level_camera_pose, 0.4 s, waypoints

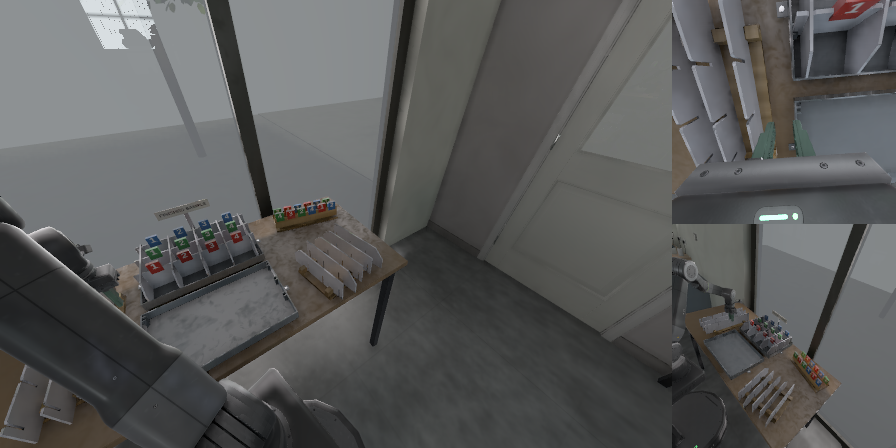R -630 570 351, 1 100 0, 83 -1 56, 25. Base. Head -49 38. Camera 702, 0 62 78, 100 0 0
R342643338501600500583499556025 B500500500 E500500

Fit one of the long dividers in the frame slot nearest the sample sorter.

R340643338500600500583500556025
